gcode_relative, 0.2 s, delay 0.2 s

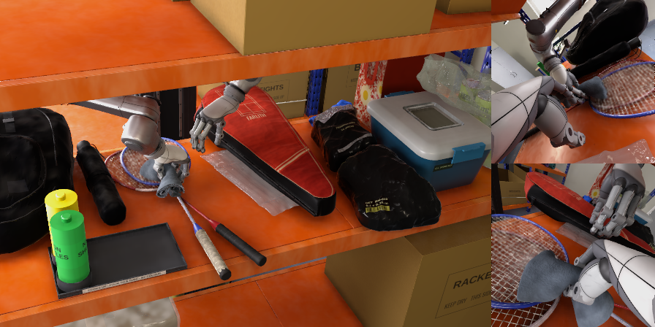R 564 -228 40, -14 -1 -99, -8 100 0, 12, tips 15 28 135, 27 55 136, 7 57 138, -11 55 131. L 542 -108 120, 5 -15 -99, -31 94 -16, 62, tips 12 -12 134, 25 -90 136, 6 -90 135, -11 -91 132. Base. Camera 1938 -734 1064, -73 40 -55, 45 89 5

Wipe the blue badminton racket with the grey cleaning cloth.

T1 G91 G1 X0.0 Y0.0 Z0.0 A0.0 B0.0 C0.0 S0.0
T2 G91 G1 X-25.5 Y-35.6 Z-11.5 A2.2 B0.5 C-0.5 S61.9
